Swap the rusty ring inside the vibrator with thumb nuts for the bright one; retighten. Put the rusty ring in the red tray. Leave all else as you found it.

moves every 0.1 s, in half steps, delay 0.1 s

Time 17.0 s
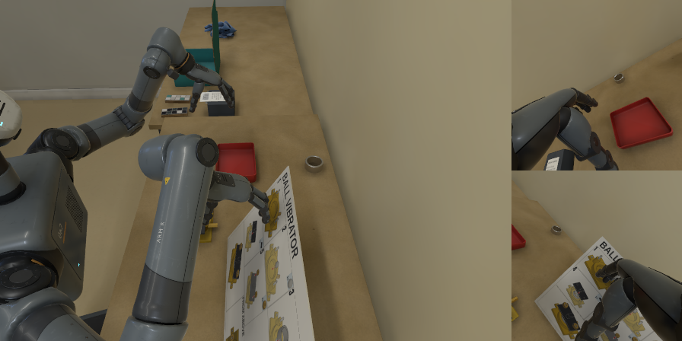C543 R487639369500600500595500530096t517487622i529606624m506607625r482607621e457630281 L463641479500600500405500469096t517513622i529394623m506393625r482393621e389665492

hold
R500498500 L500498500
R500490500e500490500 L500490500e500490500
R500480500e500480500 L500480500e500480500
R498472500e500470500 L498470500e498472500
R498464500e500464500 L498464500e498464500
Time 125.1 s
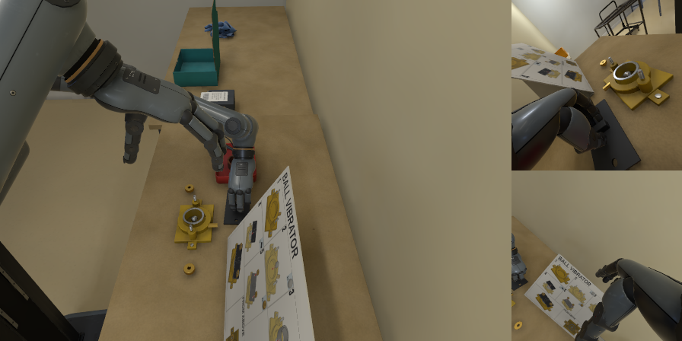C543 R471577344500600500599500513096t517487622i529606623m506607625r482607621e426568263 L485689425500600500501500600017t517469624i525435625m506436625r487460567e406616465

Lt500494500i500505500m500505500
Lt500499500i500505500m500501500
Lt501492497i500503499m500503498r500500499
Lt502482493i499507497m500508496r500500497
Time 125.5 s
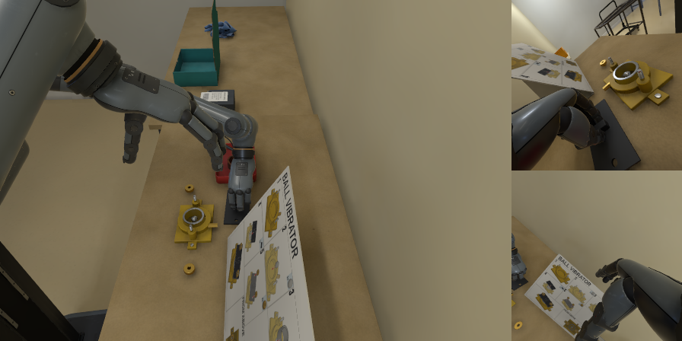C543 R470577344500600500599500513096t517487622i529606623m506607625r482607621e426568263 L485689425500600500501500600012t516467625i525439625m506439625r487460567e406615466

Lt504472488i499511495m500512494
L500496500t504471488i499513495m500513494r500500497
L500480500i499514495m500514494r500500497
L500464500t504473488r500500497
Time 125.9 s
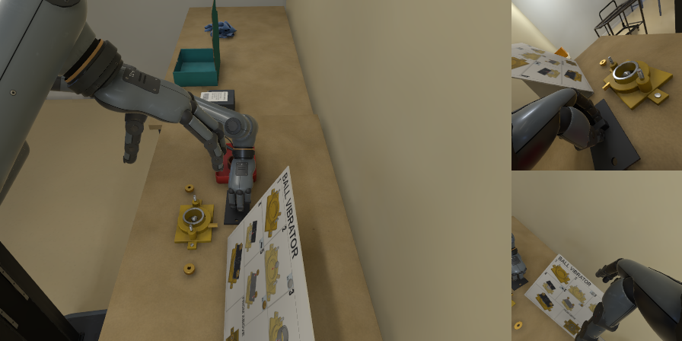C543 R471577344500600500599500513096t517487622i529606623m506607625r482607621e426568263 L485688425500600500501500600008t517464623i525439624m506439624r487460564e406615466

L500454498r500500497
L498448498r500500497
L489444495
L477444488r500499497
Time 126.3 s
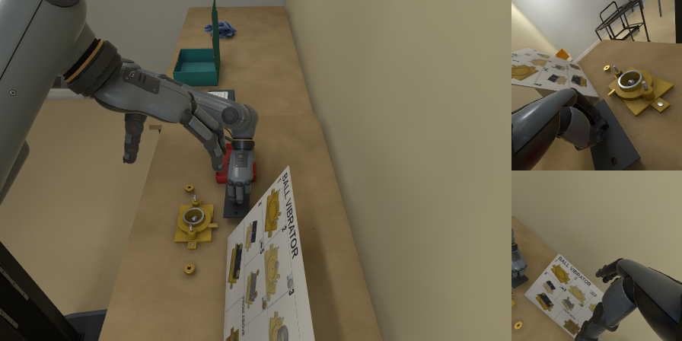C543 R471577344500600500599500513096t517487622i529606623m506607625r482607621e426568263 L484676424500600500501500600008t517463623i525439624m506439625r487460559e404611470

L455454477500498502500
L436468465e460484539
L423484458500496500500r500499499e454486539
L417494455
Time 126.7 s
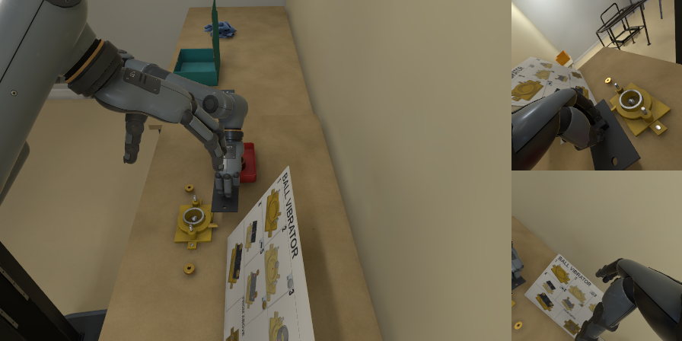C543 R470577344500600501599500513096t517487622i529606623m506607625r482607621e426568263 L471669417500600501498499600008t517463623i525439624m506439625r487459557e396608479

L417498455500498500500
L425500458498498500500
L449512471
L474522485
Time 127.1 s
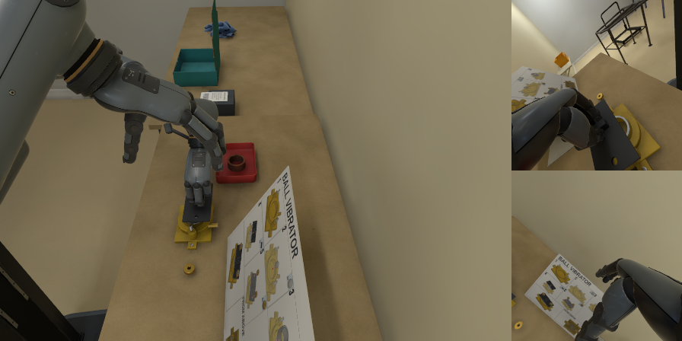C543 R470577344500600501599500513096t517487622i529606623m506607625r482607621e426568263 L456670408500600500497500600008t517463623i525439625m506439625r487458557e387608483

L491516495
hold
hold
hold
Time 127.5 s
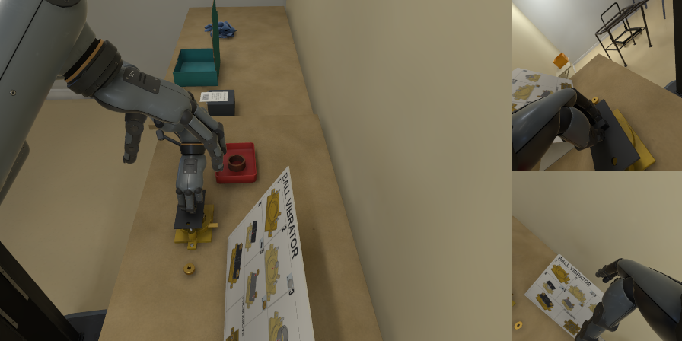C543 R471577344500600500599500513096t517487622i529606623m506607625r482607621e426568263 L454672408500600500497500600008t517463623i525439625m506439625r487458557e387609483

L500500500
L502502502
L504506504
L506508503
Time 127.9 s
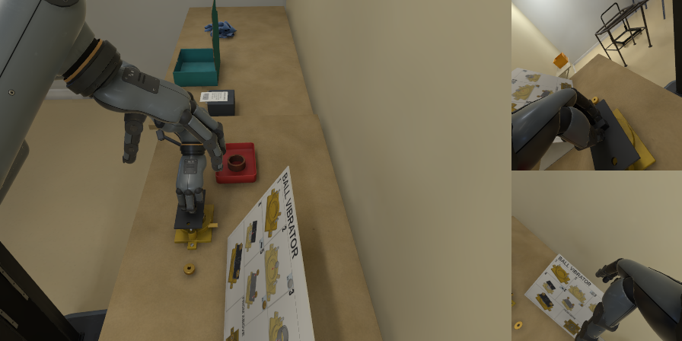C543 R470577344500600500599500513096t517487622i529606623m506607625r482607621e426568263 L455673408500600500497500600008t517463623i525439625m506439625r487458557e387609483

L504510502
L500510500
L500510500
L500510500
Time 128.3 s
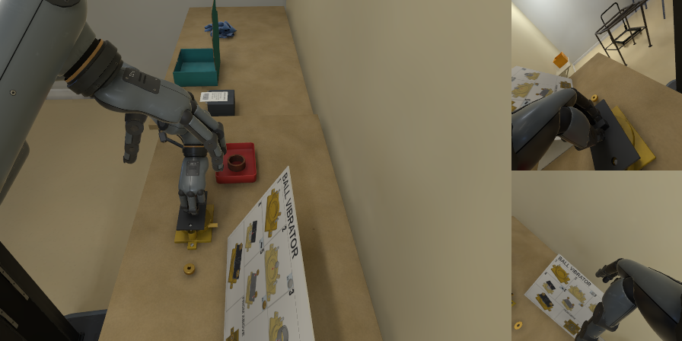C543 R470577344500600500599500513096t517487622i529606623m506607625r482607621e426568263 L455675408500600500497500600008t517463623i525439625m506439625r487458557e388610482

L500510500
L500510500
L500510500
L498510500
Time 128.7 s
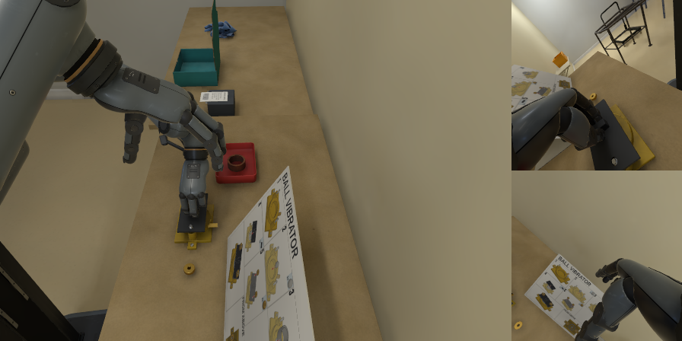C543 R470577344500600500599500513096t517487622i529606623m506607625r482607621e426568263 L456678408500600500497500600008t517463623i525439624m506439625r487458557e388611482

L498510500m500514493r500499499
L500510500
L500510500
L500508500t503474489
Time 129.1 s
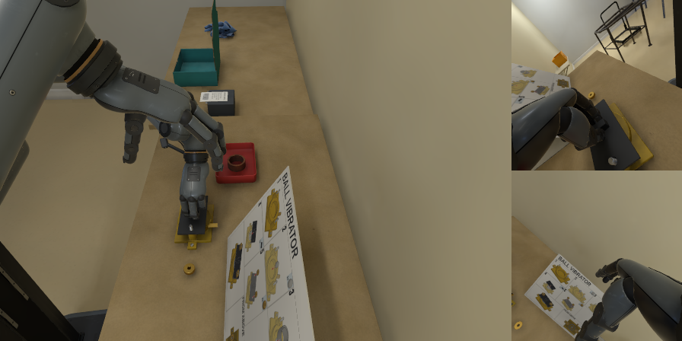C543 R470577344500600500599500513096t517487622i529606623m506607625r482607621e426568263 L456680408500600500497500600008t517464623i525439624m506439624r486457556e387612481

hold
hold
hold
L502500500
hold
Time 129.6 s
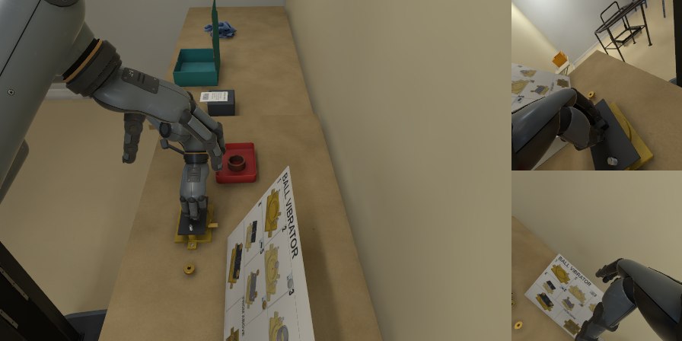C543 R470577344500600500599500513096t517487622i529606623m506607625r482607621e426568263 L456680408500600500497500600008t516464623i525439624m506440624r486457556e388612481

hold
L500500500
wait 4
L500502500t503477491i499512496m500511495
L500504500t501490497i500505498m500505498
Lt500501500i500499500m500499500
Lt500501500
Lt500502500i500498500m500498500
L498502500t500500499i500499500m500500499
L498486500t500502500i500498500m500498500
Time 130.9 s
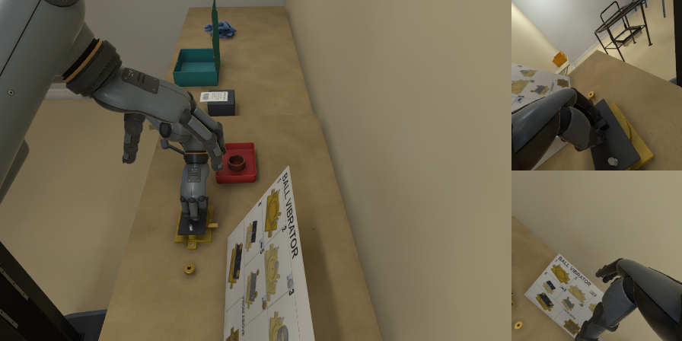C543 R470577344500600500599500513096t517487622i529606623m506607625r482607621e426568263 L456680408500600500497500600013t516466624i525437624m506437624r486457556e388612481

L498468504500498500500t500510500i501493500m500492500r500501503
L495458525500490500500t500517500i501487500m500486500r500501505
L485462546500482500500i501487500m500487500r500500506
L477478569500472500500i501493500m500493500r500501505
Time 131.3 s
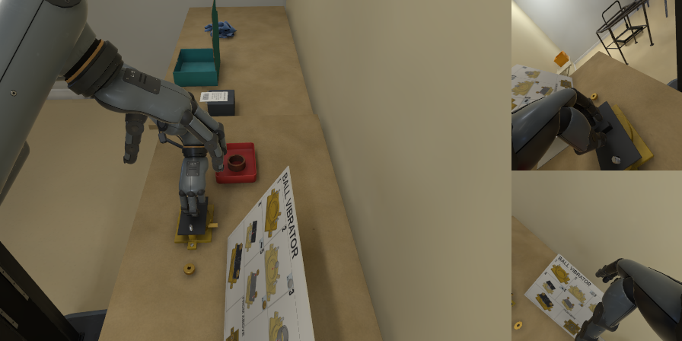C543 R471577343500600501599500513096t517487622i529606623m506607625r482607621e426568263 L454672413500600500490500599038t516480624i526426625m506425624r487458560e383607486

L473494585500466502500t500503500r500501505
L474502591500464502500r500501504
L473504589500464500500r500501503
L478516575500470500500e451450515
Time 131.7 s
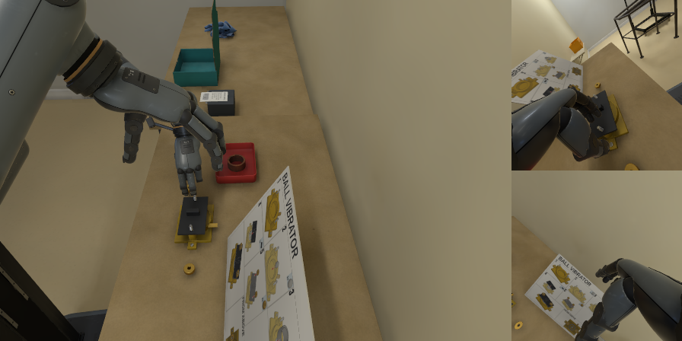C543 R470577344500600501599500513096t517487622i529606623m506607625r482607621e426568263 L448672433500600500464500593043t516483623i526423625m506423624r487459566e367596493

L482528558500476500500
L492536533500486500500
L497536510
L500522500
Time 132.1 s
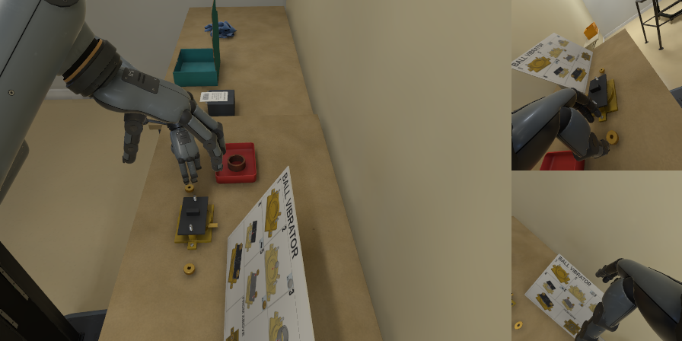C543 R470577344500600501599500513096t517487622i529606623m506607625r482607621e426568263 L446678441500600500453500588043t516483624i526423625m506423624r487460566e362594494

hold
L500500498
hold
L500502500
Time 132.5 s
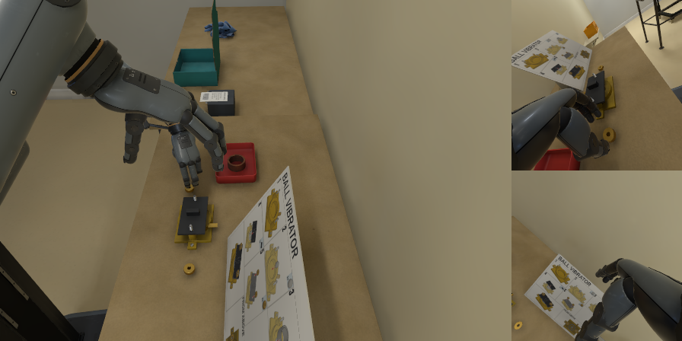C543 R470577344500600500599500513096t517487622i529606623m506607625r482607621e426568263 L446679441500600500453500588043t516483624i526423625m506423624r487460566e363594493

L500514500t501495500i500502500m500502500
L500526500t500499500i500501500m500501500
L500534500t501494500i500503500m500502500
L500536502500502500500t500498500m500502500
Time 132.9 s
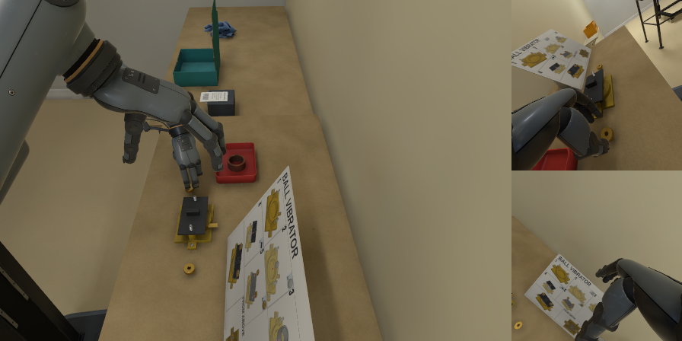C543 R470577344500600500599500513096t517487622i529606623m506607625r482607621e426568263 L446684441500600500453500589040t517481624i526424625m506425624r487460566e363598493

L500532500t500493500i499508500m500507500
L500526500t500491500i499511500m500511500
L500514500t500497500i500501500m500501500
Li500501500m500501500
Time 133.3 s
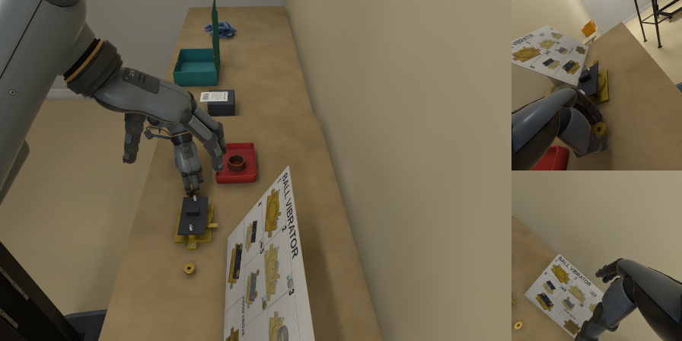C543 R470577344500600500599500513096t517487622i529606623m506607625r482607621e426568263 L446690441500600500454500589024t517473624i525433625m506433624r487460566e364602492

Li500501500m500504500
Lt500495499i500505500m500504500
Lt501489497i499507498m500506498r500500497
Lt500501500i500503500m500501500r500500501
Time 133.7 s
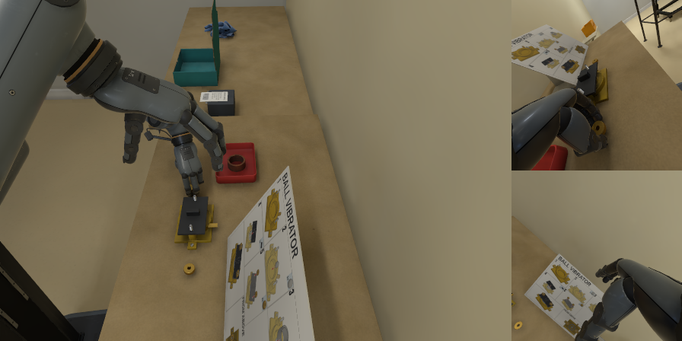C543 R470577344500600500599500513096t517487622i529606623m506607625r482607621e426568263 L446690441500600500454500589023t517473623i525434625m506435625r487460566e364602492

L500496500500498500500t500496499i500503499m500503499r500500501
L500480500500488502500t501490498i500506499m500505499r500500499
L500462502500476502500t502484496i499507498m500507498r500500497
L500450502500468500500
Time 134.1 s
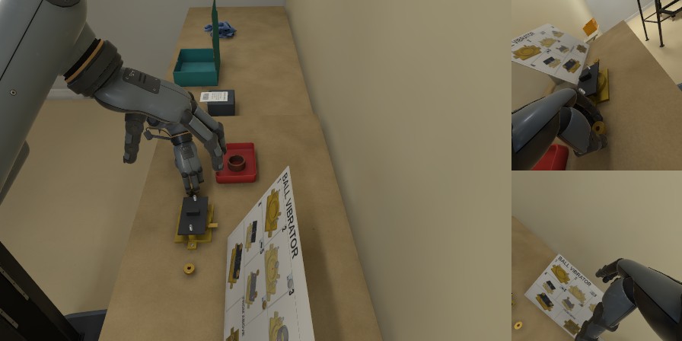C543 R471577344500600500599500513096t517487622i529606623m506607625r482607621e426568263 L446686442499600500446499584020t517472623i525435625m506436624r487460565e362598493

L500442498500460500500t501485496i499508498m500507497r500500497
L501442494500452500500r500500497
L506446485500444500500
L511460473500434500500r500500497e461552492
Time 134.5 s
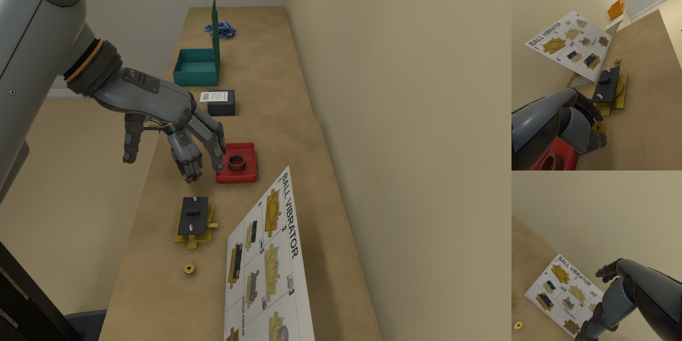C543 R470577344500600500599500513096t517487622i529606623m506607625r482607621e426568263 L446675441499600500424499565020t517472623i525435625m506436624r487460561e356591494

L518474464500424500500e465612478
L522488461502416498500e488640459
L525494455502412498500m500507498r500499498
L525496451500414500500
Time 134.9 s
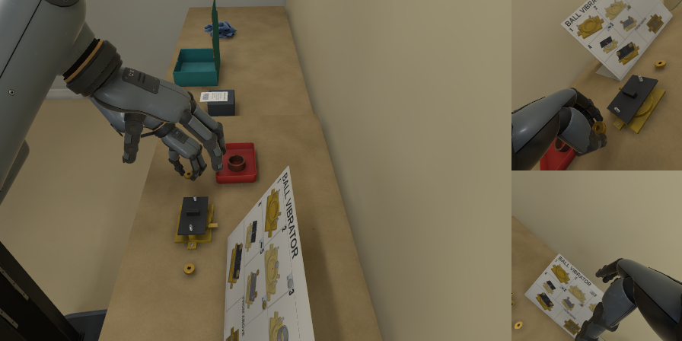C543 R470577344500600500599500513096t517487622i529606623m506607625r482607621e426568263 L450671432499600500401499513020t517472623i525435625m506436624r487460559e354618486

L523498449500420500500
L518502458502436500500r500499499
L511502471502456502500
L504500483500476502500
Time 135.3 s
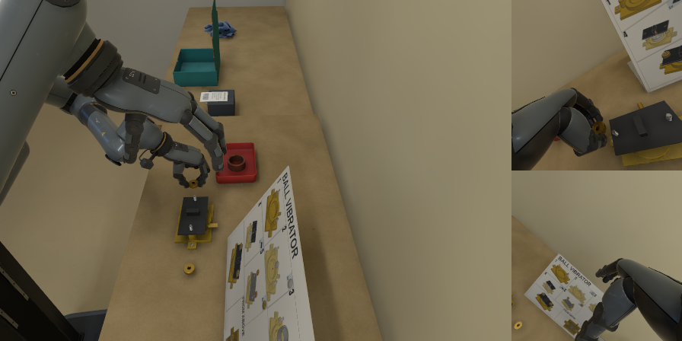C543 R471577343500600500599500513096t517487622i529606623m506607625r482607621e426568263 L455670423500600500408500460020t517472623i525435625m506436625r487458557e365637471

hold
hold
hold
hold
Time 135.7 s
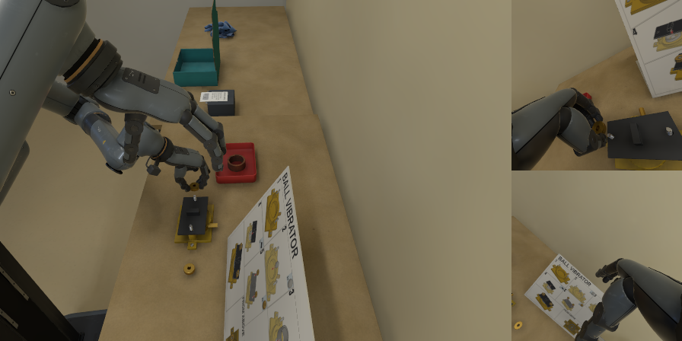C543 R470577344500600500599500513096t517487622i529606623m506607625r482607621e426568263 L455671421500600500411499454020t517472623i525435625m506436625r487458557e366638470

hold
L500502500
L498506498
L496510496
L496510496
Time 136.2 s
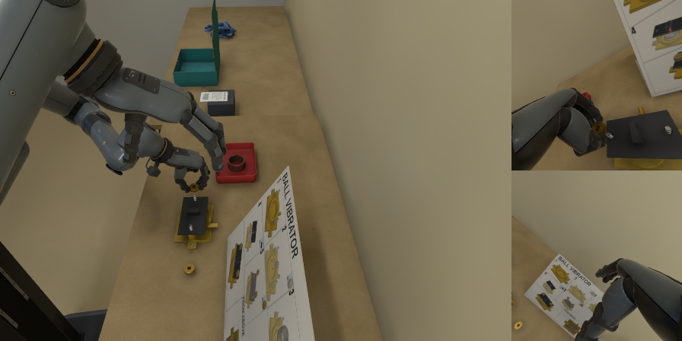C543 R470577344500600500599500513096t517487622i529606623m506607625r482607621e426568263 L454672421500600500411500454020t517472623i525435625m506436625r487458557e365638469

L498510496
L498510496
L500510498
L500510500
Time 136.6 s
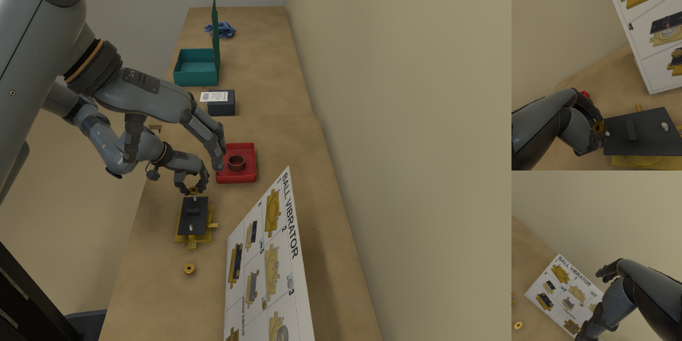C543 R470577344500600500599500513096t517487622i529606623m506607625r482607621e426568263 L454674421499600500411499454020t517472623i525435625m506436625r487458557e365638469

L500510500
L500510500
L500510500
L500510500
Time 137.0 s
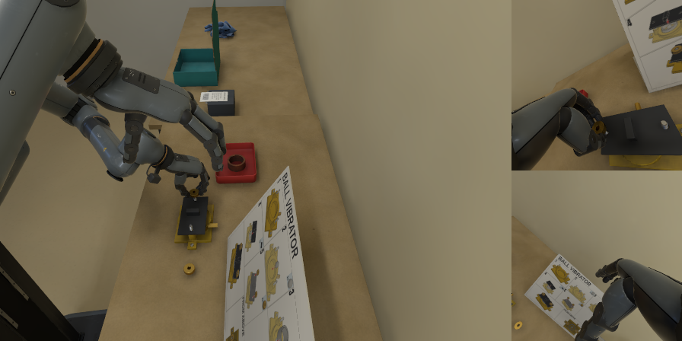C543 R470577344500600500599500513096t517487622i529606623m506607625r482607621e426568263 L454677421499600500411499454020t517472623i525435625m506436625r487458557e364639469

L500510498
L500510498
L500512500
L500512500
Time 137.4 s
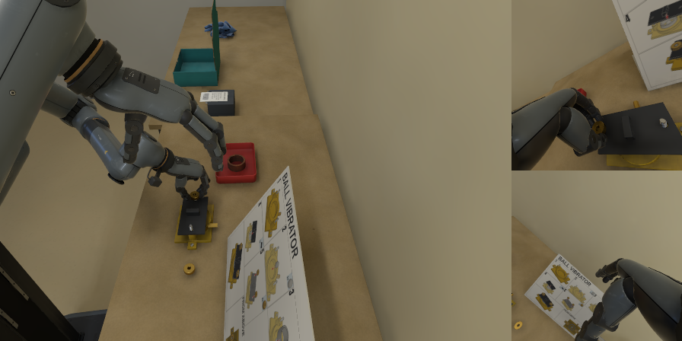C543 R470577344500600500599500513096t517487622i529606623m506607625r482607621e426568263 L454679421499600500411499454020t516472623i525436625m506436624r487458557e364639468

L500508500e500496504
L500500500
hold
L500500500
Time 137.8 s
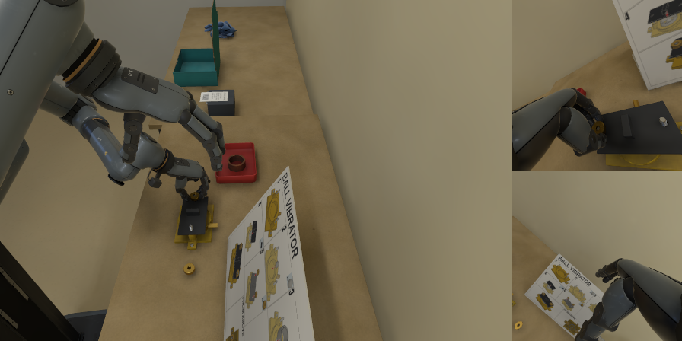C543 R470577344500600500599500513096t517487622i529606623m506607625r482607621e426568263 L454679421500600500411500454020t516472623i525436625m506436624r487458557e364639469

hold
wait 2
L500500500500530500500t503484496m500508497r500499499
L500502500500564500500t503483495i499508497
L500502498500590500500t503482495
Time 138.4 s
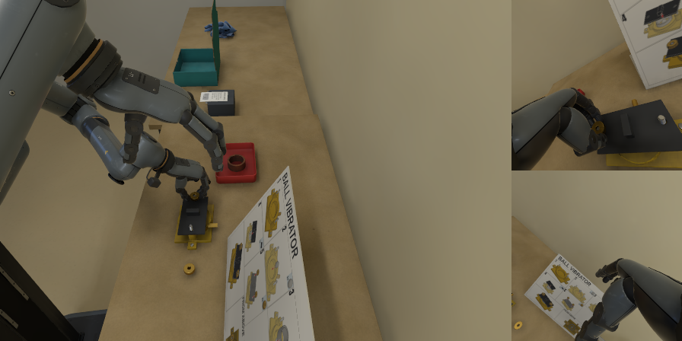C543 R470577343500600501599500513096t517487622i529606623m506607625r482607621e426568263 L454679421499600500405499469019t517472623i525436625m506437624r486457557e362634474

L500504496500604500500
L497504494498608500500
L497504494498606500500
L497506494498596500500
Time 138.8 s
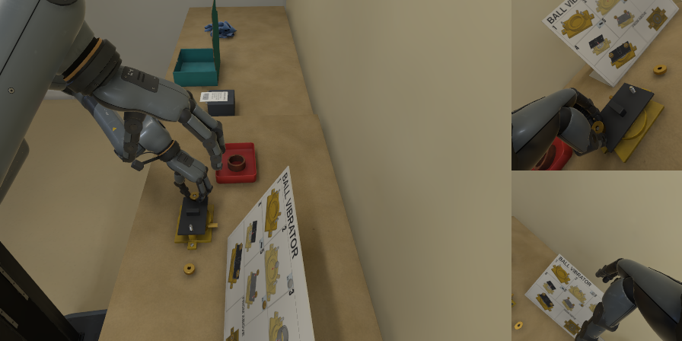C543 R470577344500600500599500513096t517487622i529606623m506607625r482607621e426568263 L454679421500600501415499553019t517472623i525436624m506437624r486457556e366612488

L495506494498584502500
L496506496498580502500
L498506496498580502500
L496506496498582504500
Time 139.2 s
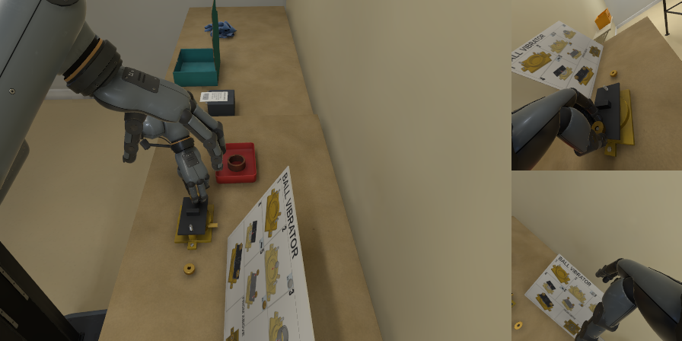C543 R470577344500600500599500513096t517487622i529606623m506607625r482607621e426568263 L454679421501600501454499589019t518472623i525437624m506437624r486457556e378599490

L495506494498588504500
L497506494498600502500
L495506494498610502500
L495504494500612504500t500482495i500507499
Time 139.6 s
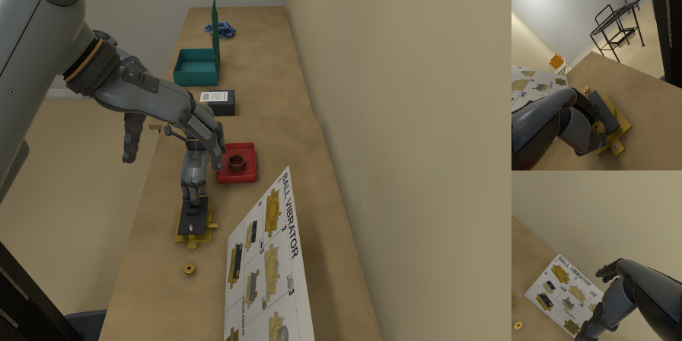C543 R470577344500600500599500513096t517487622i529606623m506607625r482607621e426568263 L455679421501600500522500597019t518473623i525437624m506438624r486457556e392604483

L497504494502604504500
L497504494502590502500
L495504494500564502500t500490498i500504499m500503499
L495504494500532502500t500499500i500500499m500501500
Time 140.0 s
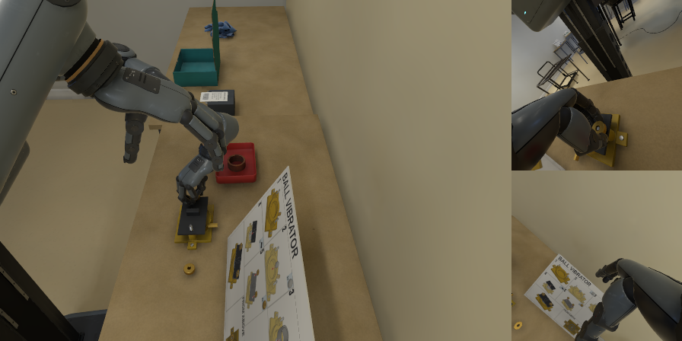C543 R471577344500600500599500513096t517487622i529606623m506607625r482607621e426568263 L454679421501600499581500559019t518473624i525436625m506438624r486457556e404607473

L495504494502496502500t500501500i500499500m500499500
L495504494502460502500t500501500i500498500m500498500
L496502496502428502500t500500499i500497500m500497500e458494537
L496502498502406502500t500500499i500497500m500496500
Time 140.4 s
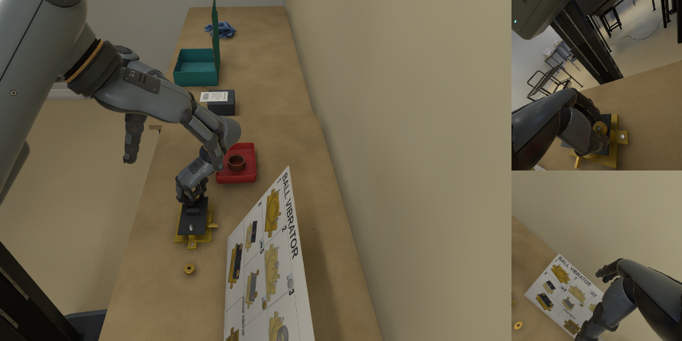C543 R471577343500600501599500513096t517487622i529606623m506607625r482607621e426568263 L454679420500600500572500569025t518477624i525435624m506437624r486457556e400606476

L496500500500394502500t500502499i500495500m500493500r500501503
L496500500500390500500m500494501r500501505e419476551
L496500498500392500500t499501500i500497500m500494501r500500506
L498500496500404500500t499499500i500498500m500494501r500501505
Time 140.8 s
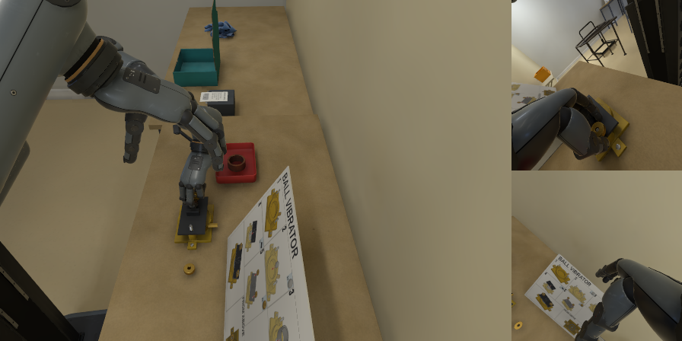C543 R470577344500600500599500513096t517487622i529606623m506607625r482607621e426568263 L454680421500600501491499600033t518479623i526430624m506430624r487458561e384602487

L500500498500412500500m500497500r500501505
L500500498498414500500m500499500e433526511
L500498498498414500500m500501500r500501503e425566498
L500498500500410500500
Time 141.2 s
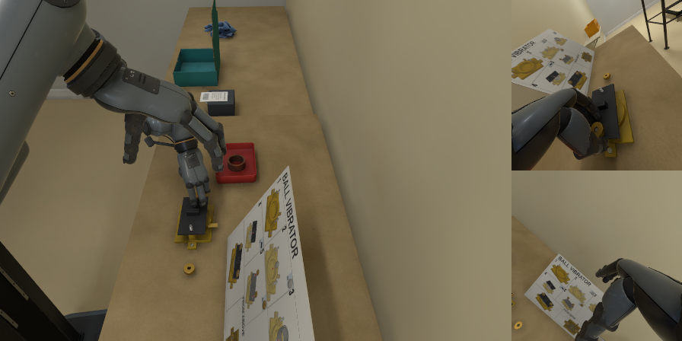C543 R471577343500600501599500513096t517487622i529606623m506607625r482607621e426568263 L454680421498600500433499574034t517478623i526429624m506428624r487459565e370607490

L502496500502404498500
L502496500502396498500
L502496502502388498500
L502498504502390498500t500498500i500502500m500503500
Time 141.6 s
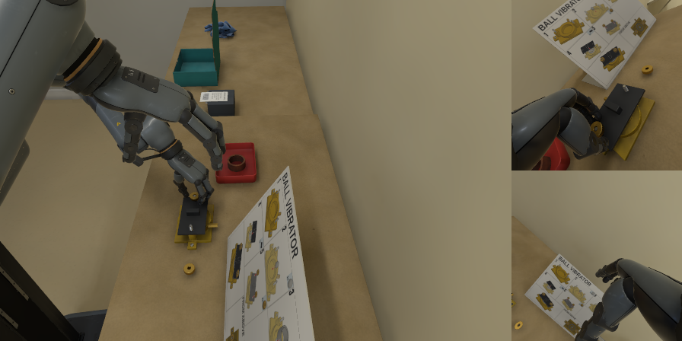C543 R470577344500600500599500513096t517487622i529606623m506607625r482607621e426568263 L454680420498600500402498519033t517478623i526429624m506428624r487460566e360627480

L502498504502402498500t500496500i500504500m500505500
L500498502502424500500
L500500502502456500500t500496500i500504500m500505500
Lt500497500i500504500m500505500
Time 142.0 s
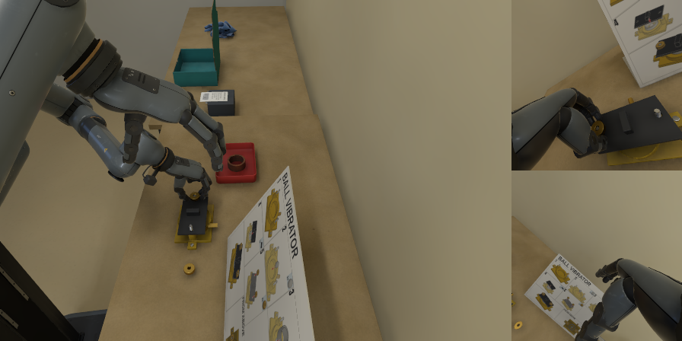C543 R470577343500600500599500513096t517487622i529606623m506607625r482607621e426568263 L454679420499600499410499457026t517475623i525432624m506433625r487460566e362641466

Lt500497500i500504500m500499500
Lt500501500i500499500m500501500
Lt501493498i500502499m500504498r500500499
Lt501488497i500505499m500507498r500500497
